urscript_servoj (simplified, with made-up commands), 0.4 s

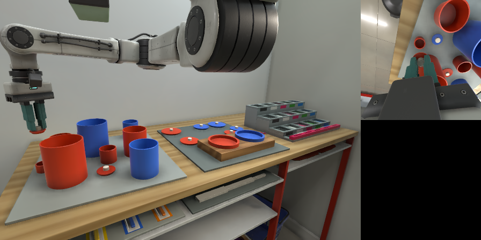R joints 0 89 -88 109 90 -93 71, 688 383 154, 0 0 -100, 62 -79 0, 16. Torso joints 449. Base. Camera 58 180 316, 90 -34 -26, -35 -94 2
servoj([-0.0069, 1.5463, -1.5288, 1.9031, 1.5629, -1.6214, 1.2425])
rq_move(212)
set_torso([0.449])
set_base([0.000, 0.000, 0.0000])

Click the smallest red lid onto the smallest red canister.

servoj([-0.0181, 1.4638, -1.6541, 1.8795, 1.4463, -1.5271, 1.2328])
rq_move(255)
set_base([0.000, 0.000, 0.0004])
